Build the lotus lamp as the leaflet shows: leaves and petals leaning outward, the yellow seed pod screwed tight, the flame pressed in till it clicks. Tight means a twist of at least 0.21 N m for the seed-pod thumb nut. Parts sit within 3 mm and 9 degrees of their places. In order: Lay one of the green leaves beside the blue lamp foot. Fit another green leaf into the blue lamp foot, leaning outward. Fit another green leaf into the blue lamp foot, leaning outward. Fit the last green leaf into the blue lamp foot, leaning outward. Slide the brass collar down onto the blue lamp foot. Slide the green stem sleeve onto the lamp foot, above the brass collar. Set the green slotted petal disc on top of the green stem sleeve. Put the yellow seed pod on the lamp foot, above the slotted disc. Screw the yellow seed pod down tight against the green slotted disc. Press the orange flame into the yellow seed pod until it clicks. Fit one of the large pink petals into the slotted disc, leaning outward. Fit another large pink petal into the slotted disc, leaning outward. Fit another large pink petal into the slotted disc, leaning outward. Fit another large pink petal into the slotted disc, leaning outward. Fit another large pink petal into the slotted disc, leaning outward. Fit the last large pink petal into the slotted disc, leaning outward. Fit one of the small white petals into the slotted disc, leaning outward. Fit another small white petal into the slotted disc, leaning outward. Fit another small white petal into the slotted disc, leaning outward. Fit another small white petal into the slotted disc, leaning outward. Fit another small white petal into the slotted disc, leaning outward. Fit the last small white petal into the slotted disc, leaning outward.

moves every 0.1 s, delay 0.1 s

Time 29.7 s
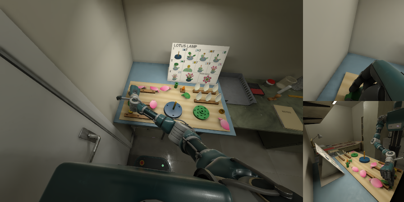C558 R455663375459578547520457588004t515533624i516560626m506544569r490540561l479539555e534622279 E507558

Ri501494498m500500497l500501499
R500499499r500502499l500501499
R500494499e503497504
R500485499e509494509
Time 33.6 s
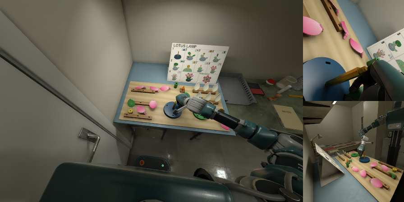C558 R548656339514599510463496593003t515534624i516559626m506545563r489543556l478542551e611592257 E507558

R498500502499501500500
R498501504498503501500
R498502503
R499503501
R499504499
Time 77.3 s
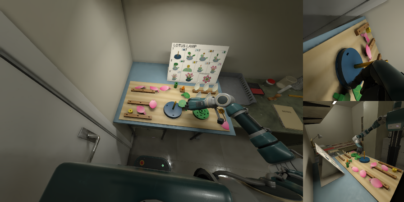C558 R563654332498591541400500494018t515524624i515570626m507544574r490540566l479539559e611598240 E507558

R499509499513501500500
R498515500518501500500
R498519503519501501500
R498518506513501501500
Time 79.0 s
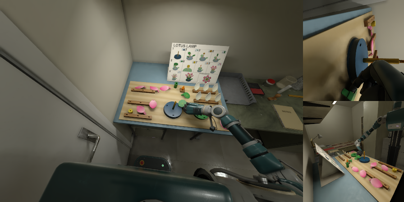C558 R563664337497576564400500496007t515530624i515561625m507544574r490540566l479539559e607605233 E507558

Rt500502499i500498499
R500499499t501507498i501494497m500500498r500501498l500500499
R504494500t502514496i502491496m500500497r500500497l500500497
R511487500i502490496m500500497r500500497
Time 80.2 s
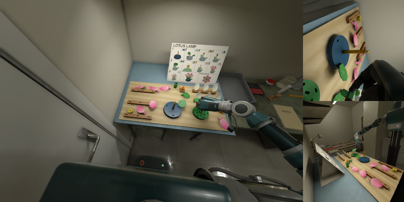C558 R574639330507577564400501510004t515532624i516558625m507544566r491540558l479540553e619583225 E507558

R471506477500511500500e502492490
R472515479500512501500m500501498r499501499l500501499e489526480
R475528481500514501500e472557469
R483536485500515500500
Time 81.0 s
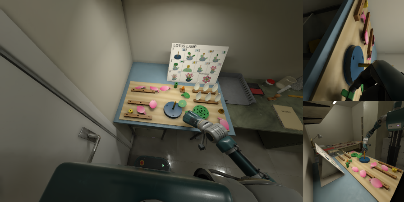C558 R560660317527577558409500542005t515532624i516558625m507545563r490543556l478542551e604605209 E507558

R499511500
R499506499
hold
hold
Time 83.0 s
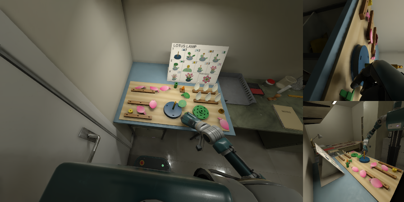C558 R559663317528577558410500543017t515525624i515569626m506543573r490539564l479539559e601608208 E507558

R496484501490500505500r500501501
R500483508480500510500e522485536
R505486515470501514500e521486552
R511488521463501518500e512494562
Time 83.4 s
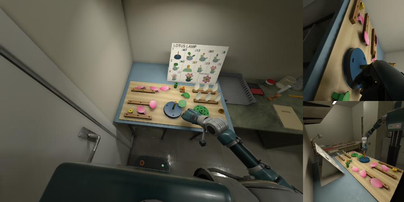C558 R559658318519590540410500543017t515525624i515569626m506544574r490540566l478539559e607604216 E507558

R513490524459501521500e498505568
R511492523460500521500e486511569
R510493521463499519500
R509496518467500517500
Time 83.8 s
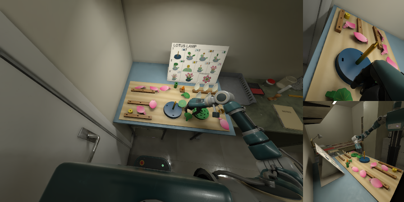C558 R563655325492598483410500543017t515525624i515569626m506544574r490540566l478539559e606605242 E507558

R507500515472500514500
R505504510479500510500
R502506505488500505500
R500506501495500502500
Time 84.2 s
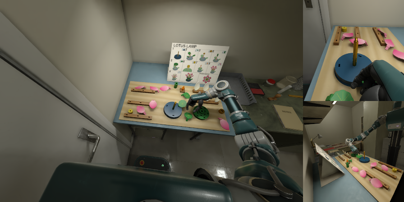C558 R566655329475582449410499543017t515525624i515569626m506544574r490540566l478539559e597606264 E507558

hold
hold
hold
R497502494500499499500
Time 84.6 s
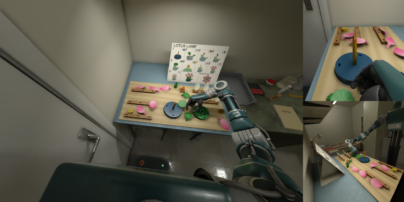C558 R566656330474581447410499543017t515525624i515569626m506544574r490540566l478539559e595606268 E507558

R495505487500498499500
R492509479500497499500
R491511476500497500500
R492513480500498500500
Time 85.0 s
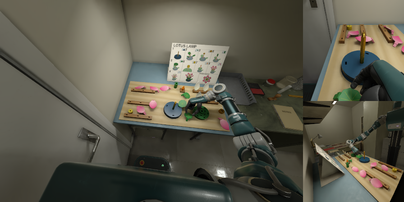C558 R564659324477581446408500540017t515525624i515569626m506544574r490540566l478539559e596607264 E507558

R494512486
R496509492
R497506495
hold
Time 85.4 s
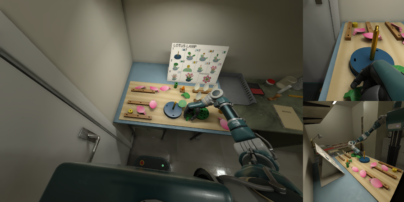C558 R562664319477581446408500539017t515525624i515570626m506544574r490540566l478539559e597610259 E507558

hold
hold
Rt500501501i499497500
R499498499t500504501i500494500
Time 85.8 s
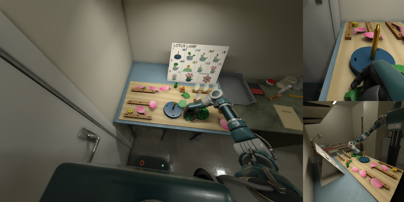C558 R562664318477581446408500539017t515525624i515570626m506544574r490540566l478539559e596610258 E507558

Rt500504500i500494500
Rt500506500i500494500
Rt500505500i500494500
Rt500504500i501493500
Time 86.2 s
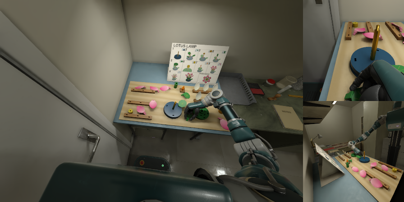C558 R562664318477581446408500539008t515530625i515563626m506544574r490540566l478539559e596610258 E507558

Rt500505500i501493500
Rt500502499i501496499
R499499499t500507498i501493497m500500499r500500499l500500499
R499495499t501512496i502488495m500500497r500500497l501500497
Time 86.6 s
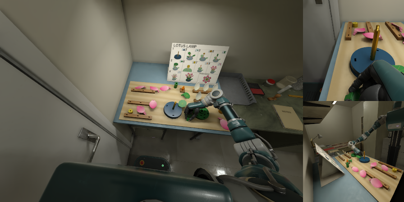C558 R562664319477581446408500539005t515531625i516559626m506544574r490540566l478539559e596610258 E507558

R498488499t501515495i502487495
R497476499t501510497i501491497m500500497r500500497l501501497
R496464500501498499500t501506498i501494498m500500497r500500497
R493452501505492499500m500500497l500500498
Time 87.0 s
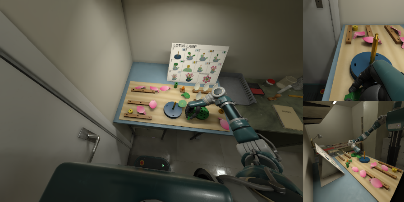C558 R561657318477581446408500539004t515532624i516558626m506544571r490540562l479540556e598609257 E507558

R490445503509485499500t501507498m500500497r500501498l500500498
R485444506513477498500t501509498i501492498m500500497r500501498l500500498e506480521
R480449509518470498500t501510497i501491497m500500497r500501498l500501498e505474529
R471462515520466500500t501509498i501492498m500500497r500501498l500501498e499474536
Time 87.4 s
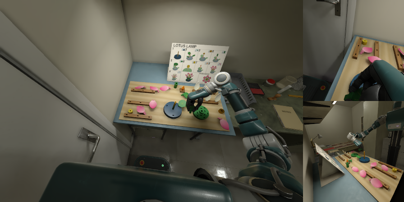C558 R557635321493590456401498513004t515532624i516559626m506544567r490541559l479540553e601602262 E507558

R463477520521464503500t501510498i501491497m500500497r499501498e490478540
R457490526521464506500t501511497i502489496m500501498l500501499e478488541
R455501528520464509500t501512497i502488496m500501498r500501498l500501499e472493538
R461516525518465511500t501513496i502487495e473497530
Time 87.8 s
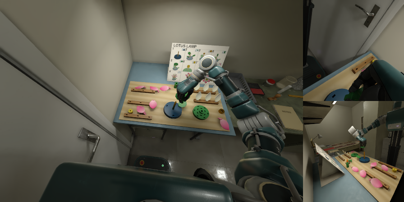C558 R542627332503599486408497460004t515532624i516558626m506545564r490542557l478542552e597594278 E507558

R470528519516467513500r500501499e476504520
R481541512513472512500
R488548508510479509500t502511497i502489497
R492546504506488506500t501510497i501491497
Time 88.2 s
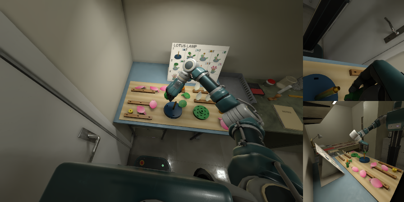C558 R531641340487599505436496423004t515532624i516558625m506545563r490543556l478542551e587595287 E507558

R495537502502495503500t502511496i502489496
R497525501t501513496i502487495
R498514500
R499506499t501511497i502489497
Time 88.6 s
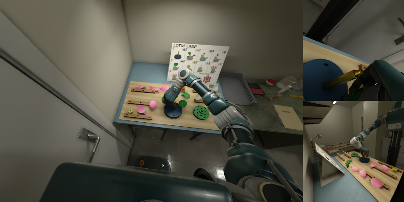C558 R529655341483598507442496419004t516532624i516558625m506545563r490543556l478542551e581600287 E507558

Rt501507498i501493498
R499499499501500500500t501506499i501494499m500499501r500500501l501499501
Ri501494498m500499502
Rr500499502l500499502
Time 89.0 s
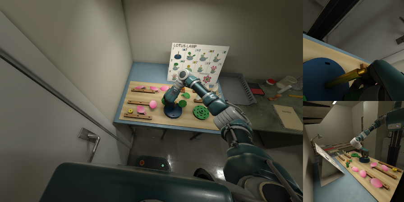C558 R529656341483598508442496419005t516532624i516559626m507545563r490543557l478541551e581601287 E507558

Rm500500502
R499500499499499501500
R498501499498499502500
R498502499
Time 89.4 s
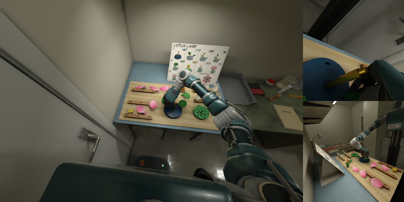C558 R529656341482598507443495418005t516532625i516559626m507544565r490542558l478541553e580601287 E507558

R499503499
R499504499
R499504499
R499503499
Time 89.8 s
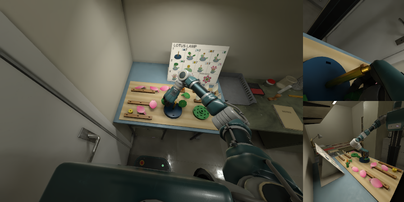C558 R528658341481598506443494418005t516532625i516559626m507544565r490542558l478541553e579601288 E507558

hold
hold
hold
R499501499t500505499i500495499m500500501r500500501
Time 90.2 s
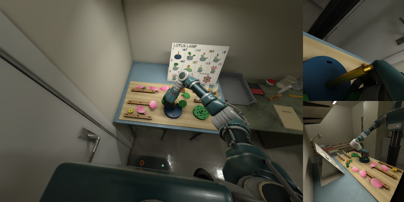C558 R529658341481598506443494418005t516532625i516559626m507544565r490542558l478541553e579602288 E507558

R499504499m500500502l501500501
R499507499r500500501
R499507499r500500501
R499504499
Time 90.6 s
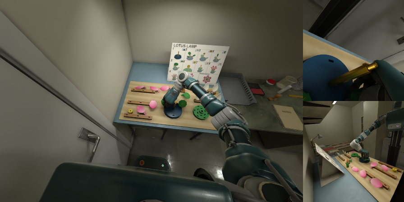C558 R529660341481598506443494418005t515532625i516559626m507544567r490542559l479541554e579602288 E507558

hold
hold
Rt501502499i501497499
Rt500499500i500499500
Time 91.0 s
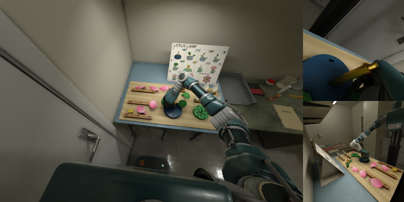C558 R529660342481598506443494418004t515533624i515560626m507544567r490542560l479541554e578602288 E507558

Ri500501500
Rt500498501i500501500
Rt500497500i500502499
Rt500495500i500502499
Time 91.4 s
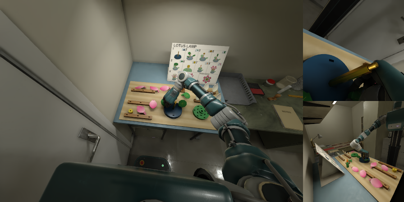C558 R529660342481598506443494418006t515532624i516562627m507544567r490542560l479541554e578602288 E507558

Rt500489500i499509499m500500502r500500502l500500502
R499503498t500488501i499507500r500498503
Rt500487501i500504500m500500502r500498503
Rt500488502i500499500m500500502r500499503l500500502
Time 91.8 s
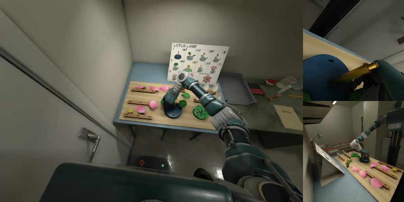C558 R528661342481598506443494418013t515528623i515569626m507544569r490540562l478541556e578602288 E507558

Rm500500502
Rt501490502m500500502r500500502
Rm499500502r500500502l500499501
hold
Rt502491501m500500502
R501500499t502490501i500501500l501500501
R501494498t502489501
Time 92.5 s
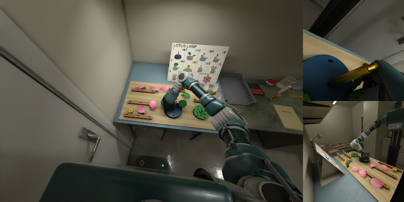C558 R528660342481598506443494418017t514524624i515568626m506544573r490540566l478540558e579602288 E507558

R502485498499502500500m500500501l500499501
R504475498499507499500t500503500l500499501
R509473500499516498500t499509500
R515479505497527497500t499509500e522494487
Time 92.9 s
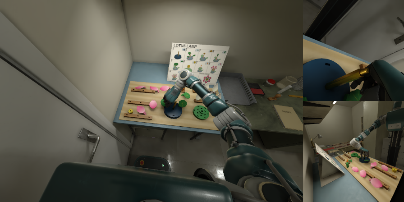C558 R530655341482598506439494421027t516515625i515569626m506544574r490540566l479539559e582601286 E507558

R520487510495537497500e523495483
R523494514494545496500
R524498516493548496500
R525498517493549497500
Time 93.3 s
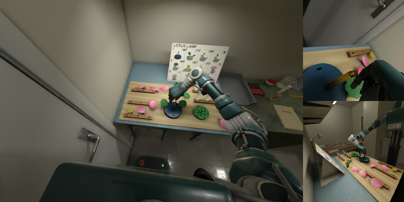C558 R538649345491599507408494462018t515523625i515569626m506544574r490540566l479539560e591600279 E507558

R526498517493550499500
R527498517493550500500
R527498517493549501500
R527498518494549502500e514496483
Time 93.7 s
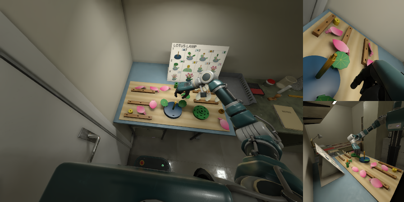C558 R550648353495600499406496534018t515523625i515569626m506544574r490540566l479539560e598600270 E507558

R527498517495550503500
R527498516495550504500
R527499515496548505500
R525501515498546505500
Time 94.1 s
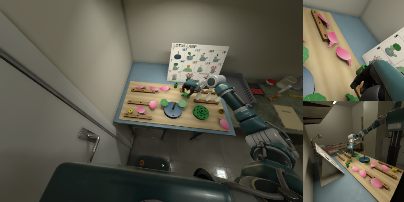C558 R561647360488599495453499588018t515523625i515569626m506544574r490540566l479539560e603598264 E507558

R520506512499538504500
R514511508500528503500
R508514504500517502500
R503513501
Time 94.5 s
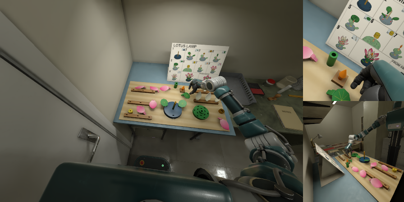C558 R570649366479598502506500600018t515523625i515569626m506544574r490540566l479539560e602601261 E507558

R500508500500502500500
hold
R499500499500500499500
hold
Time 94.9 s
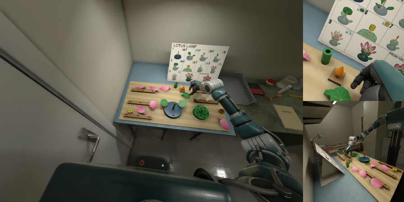C558 R571653367478598503513500599018t515523625i515569626m506544574r490540566l479539560e601603261 E507558

hold
R494503500
R488507501
R481513502
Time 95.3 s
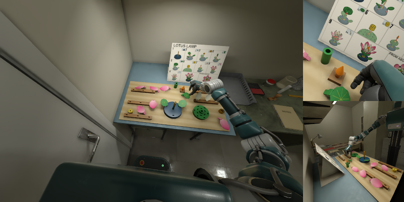C558 R571654367479598503513500599018t515523625i515569626m506544574r490540566l479539560e600604261 E507558

R479517502
R484518501
R491516500
R496511499
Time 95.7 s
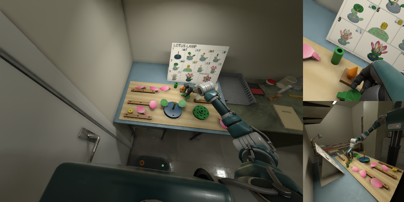C558 R564660368479598503513500599018t515523625i515569626m506544574r490540566l479539560e596608263 E507558

R497506499
R499503499
hold
R499499499
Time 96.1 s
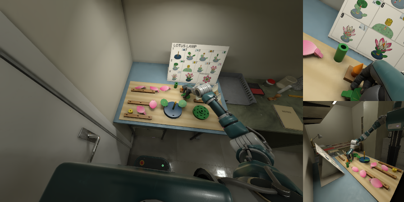C558 R563664368479598503513500599018t515523625i515569626m506544574r490540566l479539560e594609263 E507558

hold
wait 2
Rt500507500i500494500
R499498499
Rt500507500i500494500
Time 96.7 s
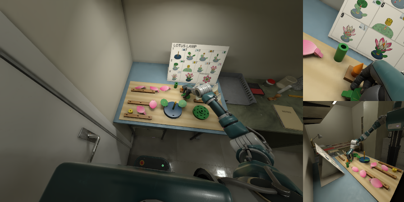C558 R563664368479598503513500599013t515527625i515566626m506544574r490540566l479539560e594609263 E507558

Rt500507500i501494500
Rt500506500i501494500
Rt500507499i501493499
Rt500505498i500495498
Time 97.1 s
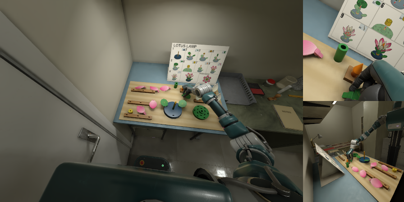C558 R563664368479598503513500599005t515533625i516561626m506544574r490540566l479539560e595609263 E507558

Rt500510497i501491497m500500498r500501498l500501498
R498499499t501514495i502486495m500500497r500500497l501500497
R498495499t501515495m500500497r500500497l501500497
R497490499501501500500t501510497i502490497m500500497r500500497l501500497
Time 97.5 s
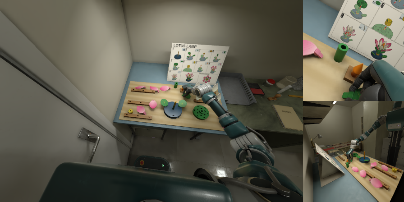C558 R562663368479598503513500599003t515534625i515560626m506544572r490540564l479539557e595609263 E507558

R492486499501506500500t501506498i501493498m500500497r500500497
R483485499500512500500m500500497r500500497l500500498
R472489499499519500500t501507498m500500497l500501498
R465496499499525500500m500500497r500501498
